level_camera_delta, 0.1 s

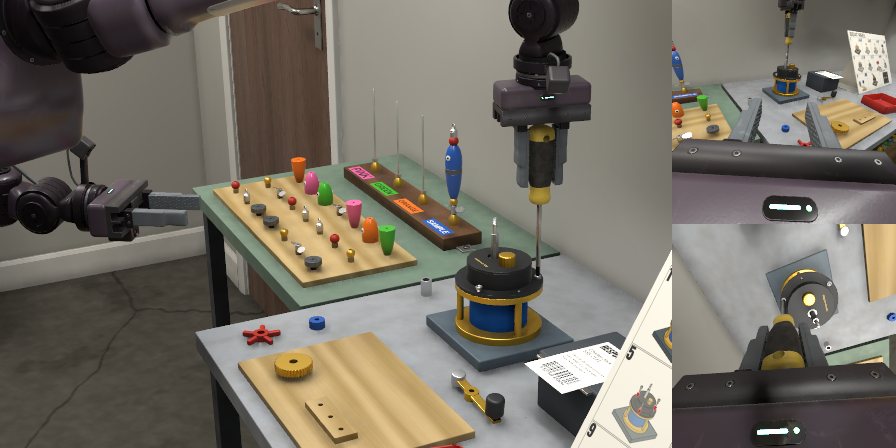R 239 463 1333, 0 100 0, -99 0 -13, 33. L -227 533 1443, 98 -1 -20, -20 0 -98, 49. Base. Camera 693, -1 36 93, 100 4 0

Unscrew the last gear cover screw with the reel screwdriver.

R499504500500441501467 L501500500500500500500 B500500500
